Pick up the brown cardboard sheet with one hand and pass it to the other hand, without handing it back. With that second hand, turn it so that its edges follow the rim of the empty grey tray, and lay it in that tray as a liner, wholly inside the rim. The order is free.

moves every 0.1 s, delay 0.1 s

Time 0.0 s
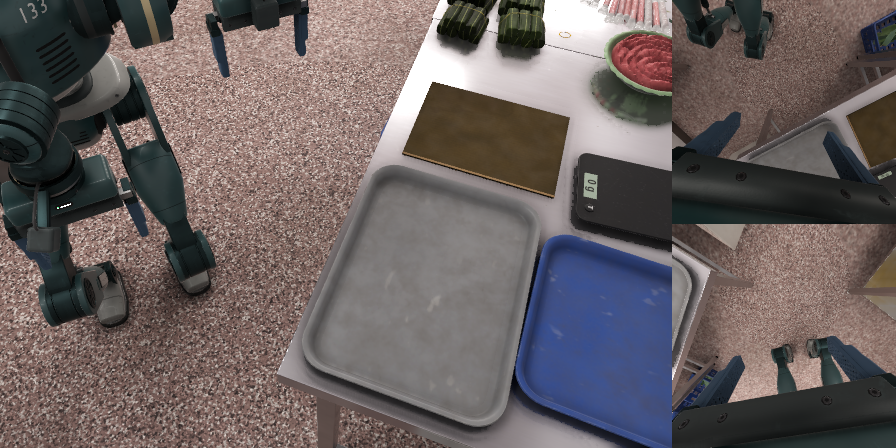C556 R428649346499600499409499459110e354606351 L477637421500600500591500542110e488598494

hold
L504505495499498499500
L510512486499496499500
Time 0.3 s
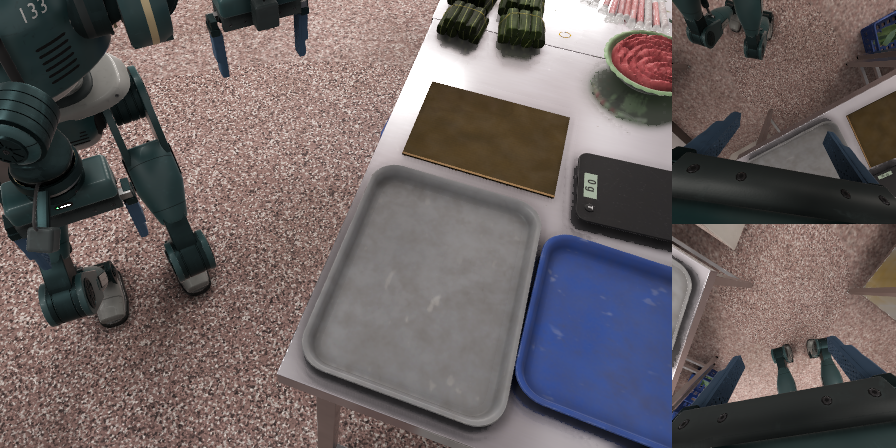C556 R428649346499600499409499459110e354606351 L477638420500600500591500542110e488598494

L516521477498493498500
L521528470497490497500
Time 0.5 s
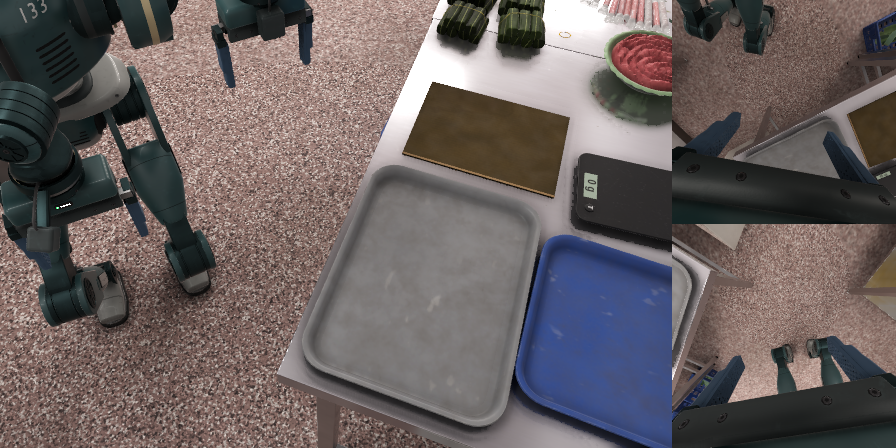C556 R428649346499600499409499459110e354606351 L481642415501600499588500547110e489596491

L525531467496489496500
L526532465496488496500
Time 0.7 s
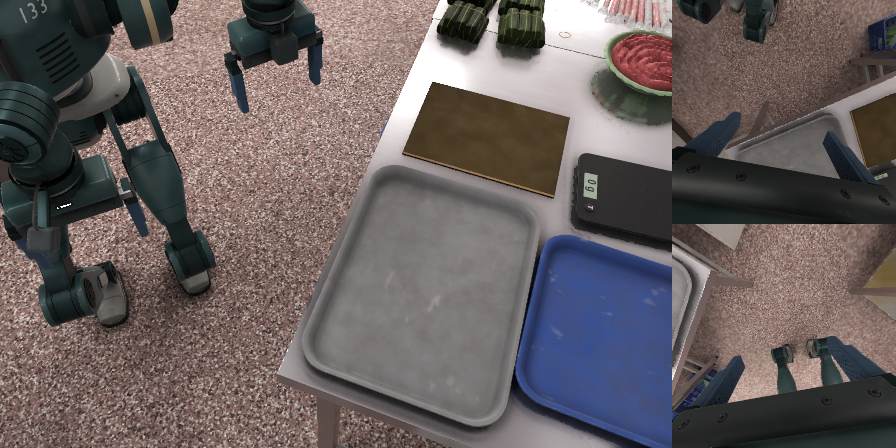C556 R428649346500600499409499459110e354606351 L485647410503600497585499552110e489595488

L526533465496488496500
L526534467495488496500
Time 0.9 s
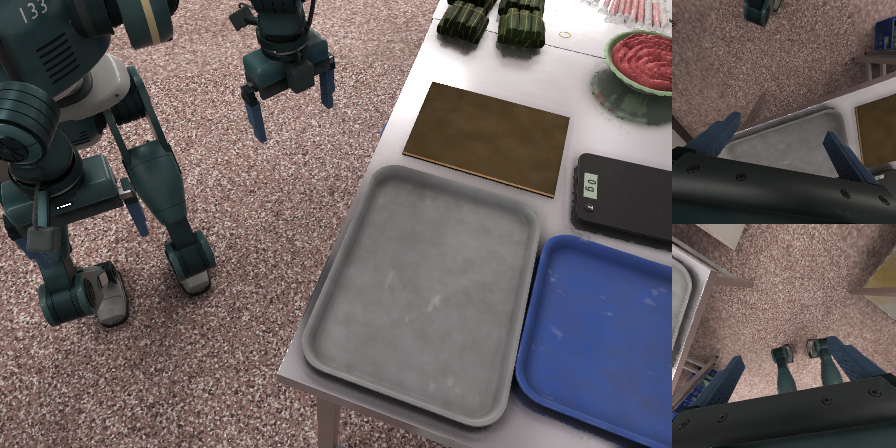C556 R428649346500600499409499459110e354606351 L491654403506600495580498560110e490594483

L527535468495489495500
L527535468495489495500
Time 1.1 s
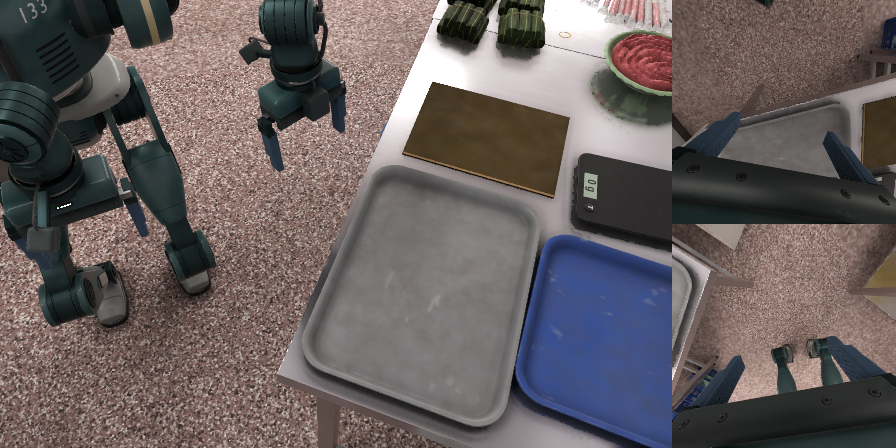C556 R428649346500600499409499459110e354606351 L498663395511599492574497568110e491592473

L527535468495488495500
L527536469494488495500
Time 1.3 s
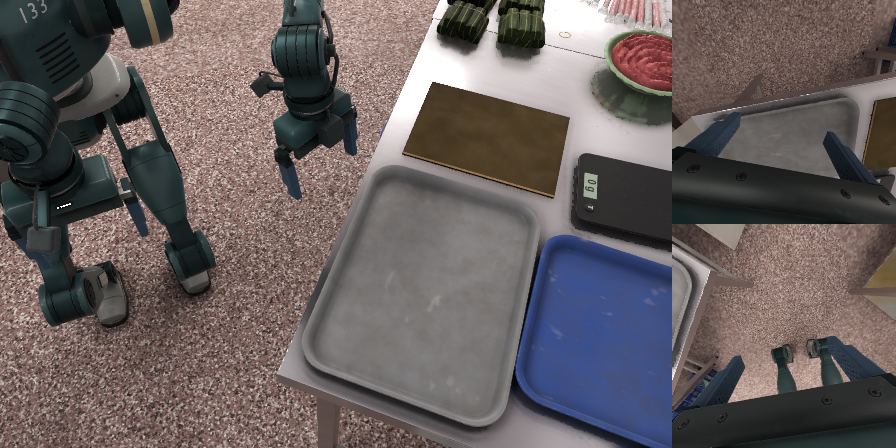C556 R428649346500600499409499459110e354606351 L502669390514599491569497572110e492592469

L527537470494488495500
L528537470494489495500
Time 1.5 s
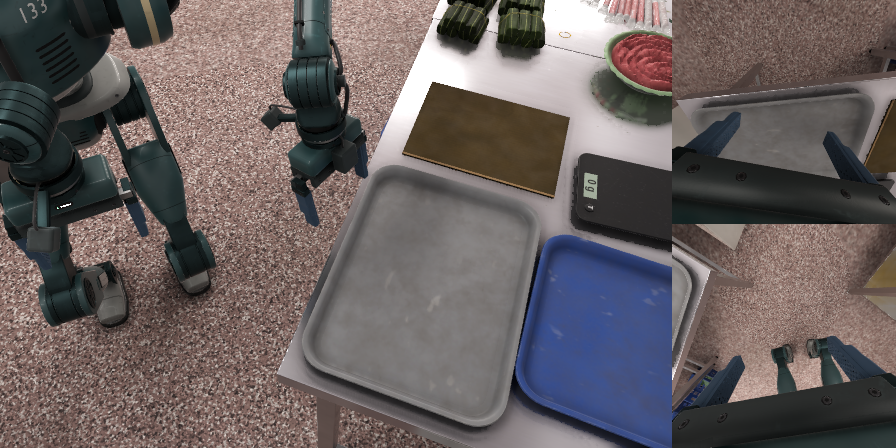C556 R428649346500600499409499459110e354606351 L508677384518598489563497578110e492593461

L525537472494490496500
L522536477495491496500
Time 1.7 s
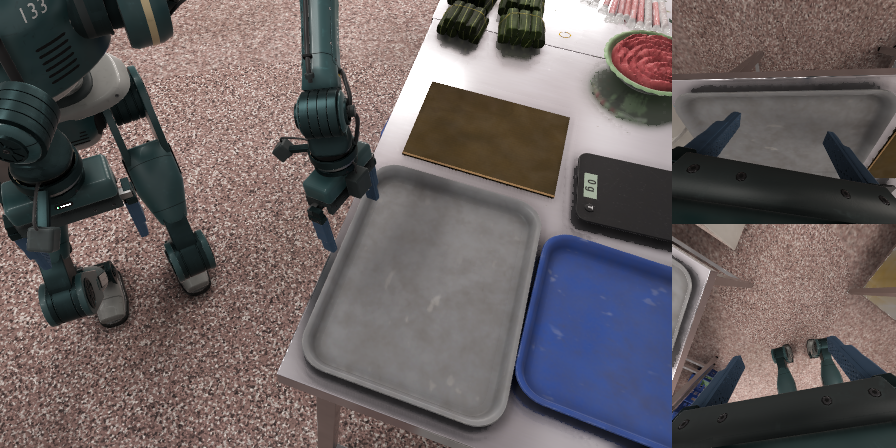C556 R428649346500600499409499459110e354606351 L513685378523597487556498583110e493596453

L515534484496493497500
L507530491
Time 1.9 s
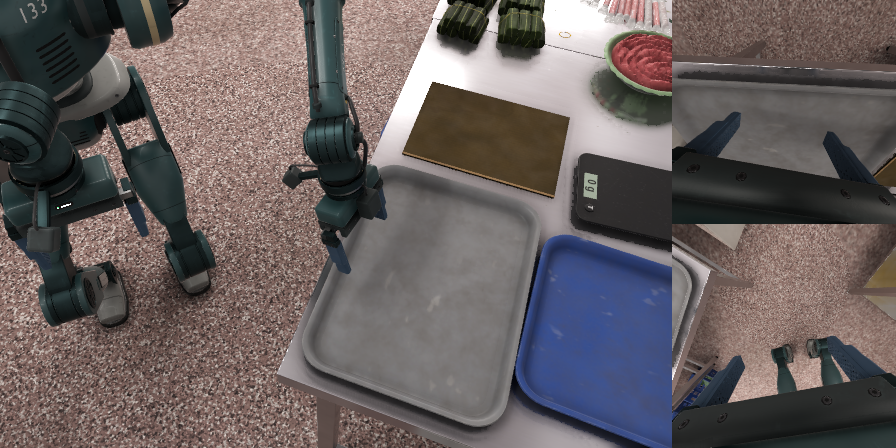C556 R428649346500600499409499459110e354606351 L518692373526596486551499586110e493599446

L500525497
L495520501499500499500
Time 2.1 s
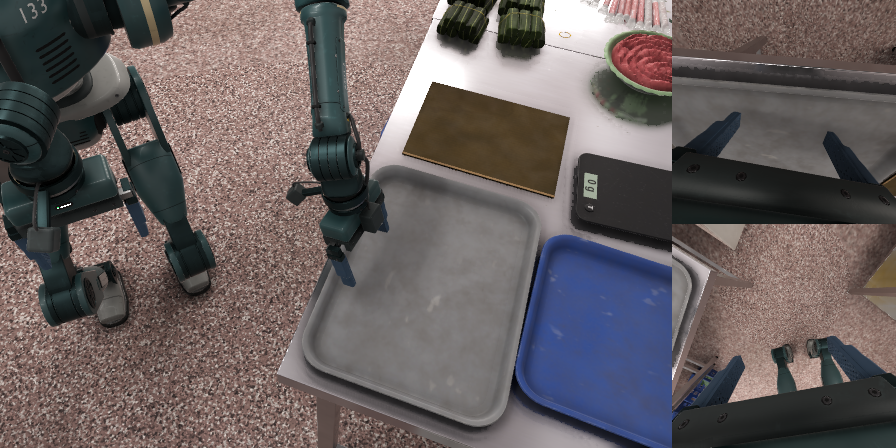C556 R428649346499600499409499459110e354606351 L518700372526595485549500587110e494603441

L489513505
L483506509e502500506
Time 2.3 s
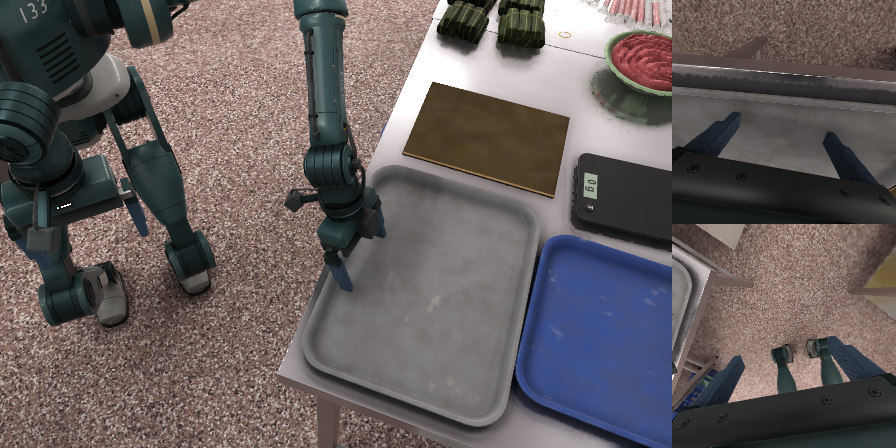C556 R428649346499600499409499459110e354606351 L517703373527595485549500587110e494604440

L483501510e504501510
L486500509
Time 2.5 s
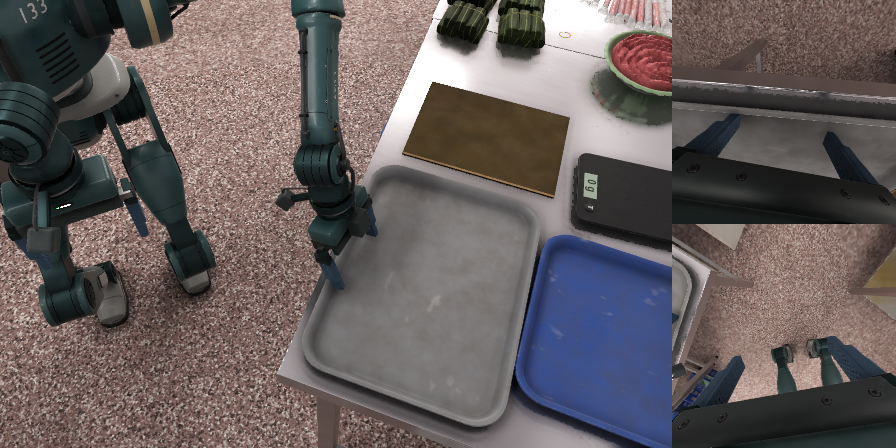C556 R428649346500600499409499459110e354606351 L513703374527595484549500587110e494603441

L491501506
L496501503
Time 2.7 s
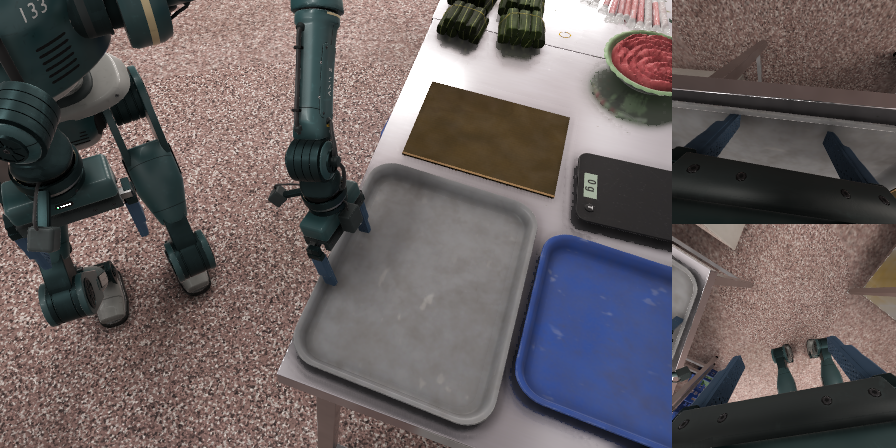C556 R428649346500600499409499459110e354606351 L510703376527595484549500587110e494603443

hold
hold
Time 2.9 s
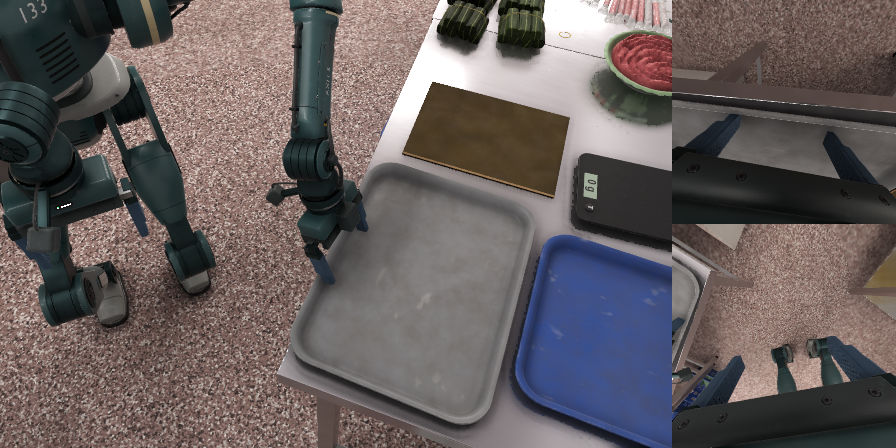C556 R428649346499600499409499459110e354606351 L510703377527595484549500587110e494603443

L495501504
L491501508
L488501510
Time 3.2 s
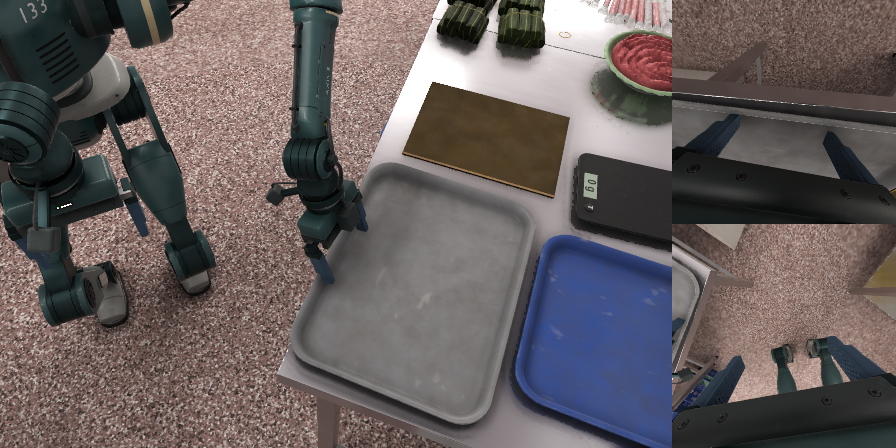C556 R428649346499600499409499459110e354606351 L509704378527595485549500587110e494602444

L489499508
L495493504
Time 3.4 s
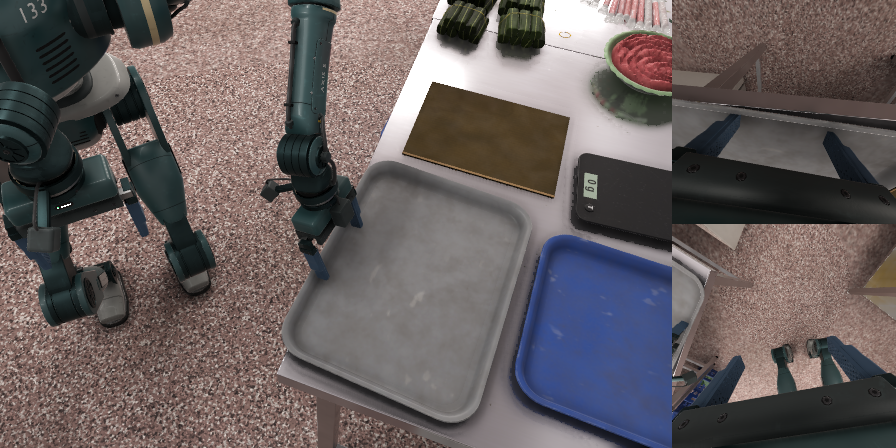C556 R428649346499600499409499459110e354606351 L507703379527595484549500587110e494602445

L501485501
L503480499
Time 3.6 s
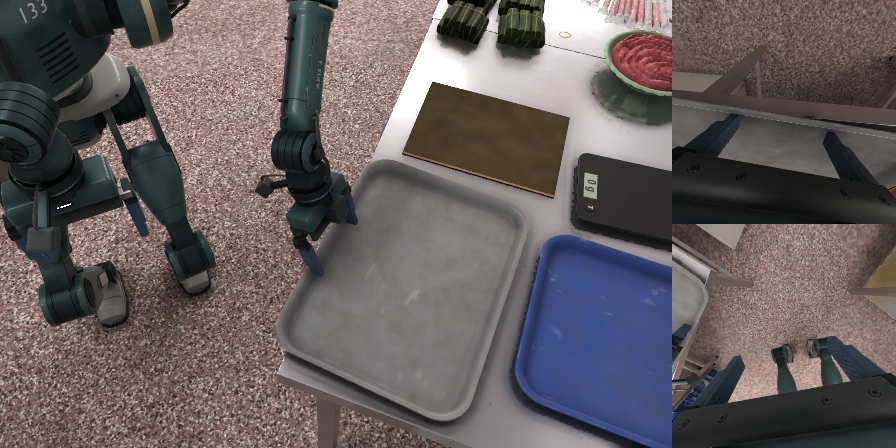C556 R428649346499600499409499459110e354606351 L506701380527595485549500587110e494600447

L503481498
L503489499
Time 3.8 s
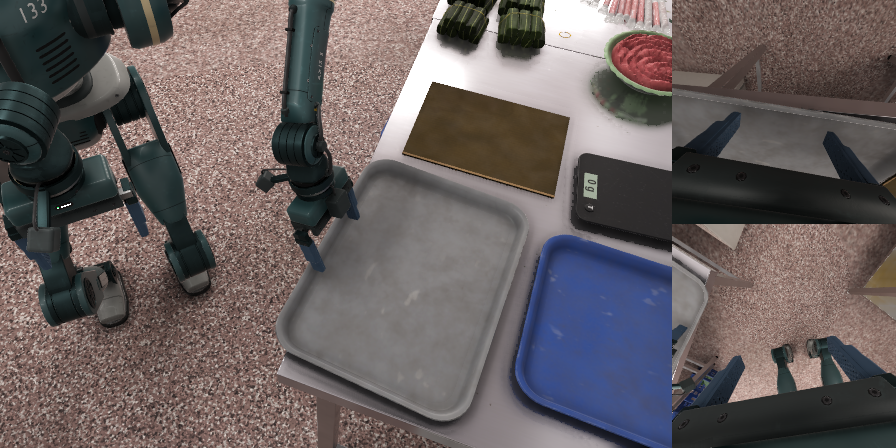C556 R428649346499600499409499459110e354606351 L506698380527595484549500587110e494599448

hold
hold
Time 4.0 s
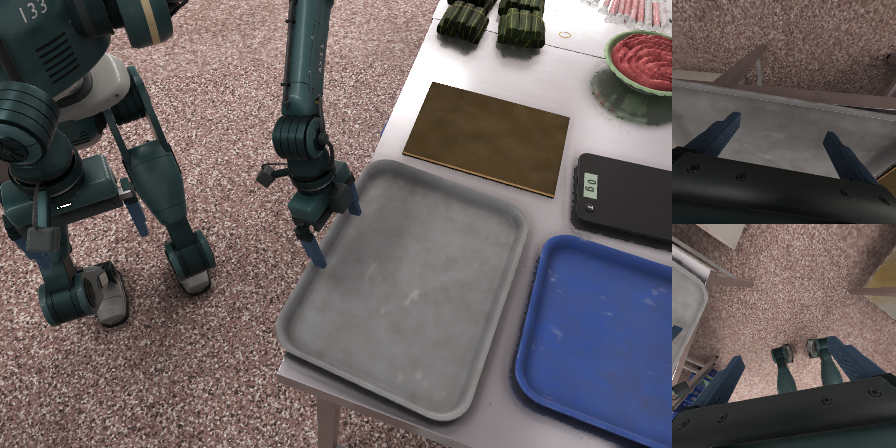C556 R428649346500600499409499459110e354606351 L507695380527595485549500587110e494598449

hold
L509500509502503498460
